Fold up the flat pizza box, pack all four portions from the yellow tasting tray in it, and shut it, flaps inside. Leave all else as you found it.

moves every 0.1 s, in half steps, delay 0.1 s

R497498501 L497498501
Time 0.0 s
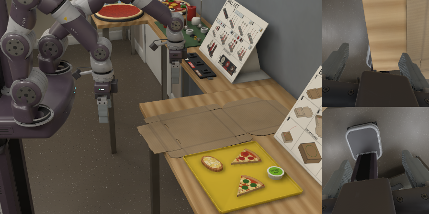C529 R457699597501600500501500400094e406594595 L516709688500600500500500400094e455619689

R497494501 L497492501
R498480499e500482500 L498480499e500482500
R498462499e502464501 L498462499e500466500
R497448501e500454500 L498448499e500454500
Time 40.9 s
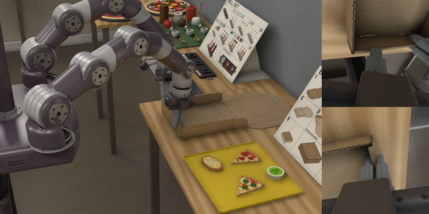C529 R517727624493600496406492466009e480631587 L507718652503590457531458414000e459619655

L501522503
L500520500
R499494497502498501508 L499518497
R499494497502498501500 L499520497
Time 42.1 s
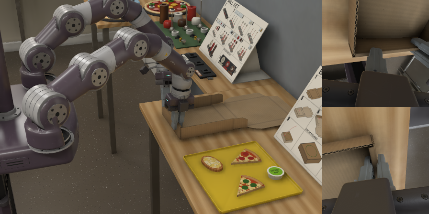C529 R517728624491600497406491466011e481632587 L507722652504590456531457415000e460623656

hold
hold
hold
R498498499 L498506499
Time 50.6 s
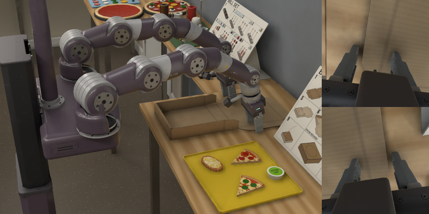C529 R591734636521596515531508405059e525649594 L574734689521598498530492405060e502649670

R499506494 L496506499500500500500
hold
hold
R493494514485500497535 L497502498
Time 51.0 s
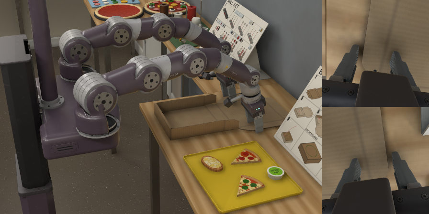C529 R591734636521597515531508405059e525649594 L574734689521598499530492405060e502649669

R488486528474500492500 L498498496
R489494527480500491500 L498498496
R493512510 L498498492
R495516497 L501498484
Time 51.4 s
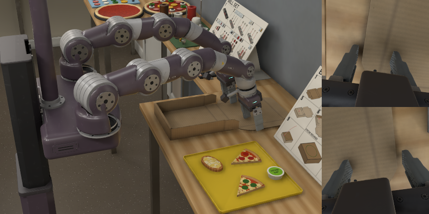C529 R589733640525597503531495405094e522654599 L574734689521598498530492405061e502648669

L505496479498500499500
L505492486
L503484488494500498500
R495512497 L503476488488500497500
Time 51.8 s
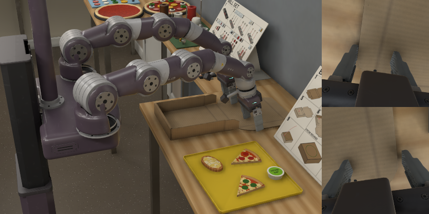C529 R590733640525597505532496405093e522656599 L574733687521598498530491405062e502648668

L505474486485500494495
L504472483480500494500
L505472479480500494493
L506474477480500494500
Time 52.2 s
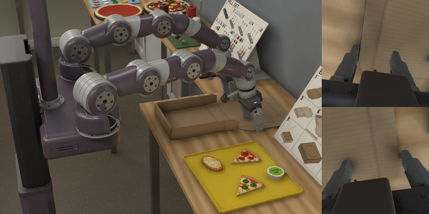C529 R590733640525597505532496405093e522656599 L574729685524596487530480407053e501646670

L506480473480500494494
L507486471480500494500
L509494470482500495493
L509502470486500495500
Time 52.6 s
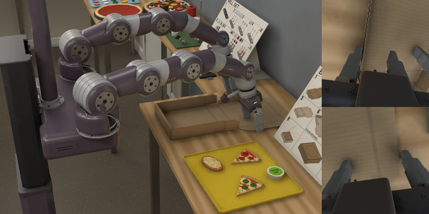C529 R590733640525597505531496405093e522656599 L576725681528593476529468410043e500644672

L509512470488500497495
L507522468
L506530473
L503536478
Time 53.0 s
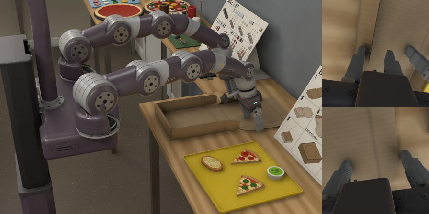C529 R590733640525597505531496405093e522656599 L578727676530591470528462412038e501647672

L501538484
L500528490
L498514496
L495494504
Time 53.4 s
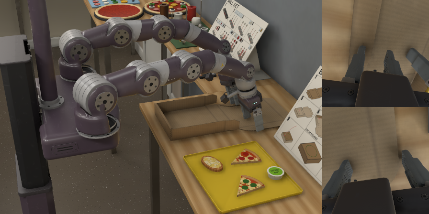C529 R590733640525597505531497405093e522656599 L578731674530591470528462412037e502651670

L492476512
L488468525500500500500
L486470534504500501518
L486482534515500506500
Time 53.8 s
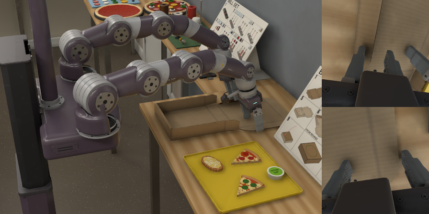C529 R590733640525597505532497405093e522656599 L577727677530591470528462412038e501647672

L490492529529500510535
L492506519537500513500
L496516509540500512519
L497526505540502512500
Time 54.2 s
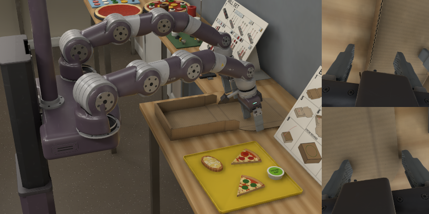C529 R590733640525597505532497405093e522656599 L575726683523597489530482406089e501644670

R494510498497500501500 L498532503538502511500
R494506498507500504500 L499536502526500508500
R492502502515500506500 L500534500
R490496508515502506500 L498522499
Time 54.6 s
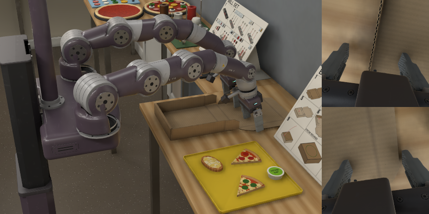C529 R590734640523597509532501405094e522655599 L575733684517598510530505405093e504648663

R490492515512500503500
R494488513508500503500
R495482514508500503500
R495476511512500503500
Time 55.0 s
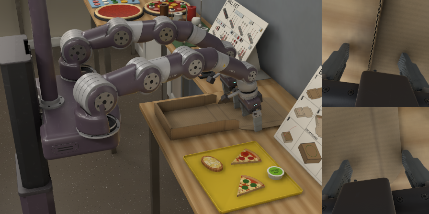C529 R589733641520597516531509405094e523652597 L575734684517598510530504405092e504649663

R495472511517500504492
R496470509520500506500
R496468509520500506487
R494470513520500506500
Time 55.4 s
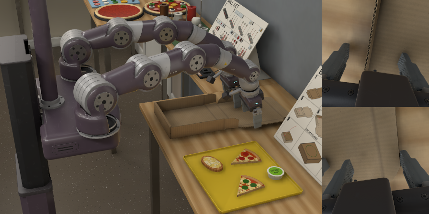C529 R588728642517595526530520407077e524647595 L576733684517598510530504405092e504649663

R494476515520500506486
R494484515518500505500
R493490517515500506487
R494496520514500505500
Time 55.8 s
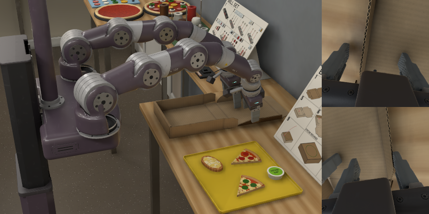C529 R587725645513591538529534410051e525643592 L576734684518598510530504405092e504649663

R493508522512500503489
R492520523
R490530522504498501495
R492536519
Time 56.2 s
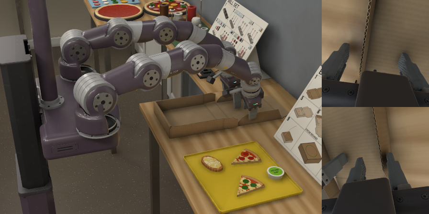C529 R587727648512590543529538412036e525645592 L575734684518598510530504405092e504649663

R493536514
R494530508
hold
R497496498497500501500
